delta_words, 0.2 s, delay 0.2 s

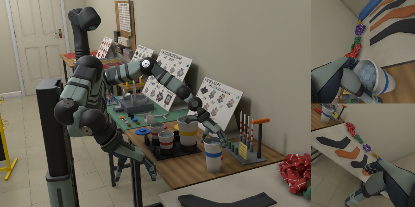R -83 489 855, 0 100 0, 99 0 13, 81, tips 13 -10 103, 18 89 104, 3 90 105, -11 90 102. L 231 676 1445, 1 100 1, -84 0 54, 81, tips 13 16 100, 17 -94 101, 3 -84 105, -11 -84 102. Base. Camera 813, -2 31 95, 100 5 0

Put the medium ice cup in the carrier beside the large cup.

R right 0 L up 3 away 1 close 16t501466505i499521505m500513500r500502500 B500500500
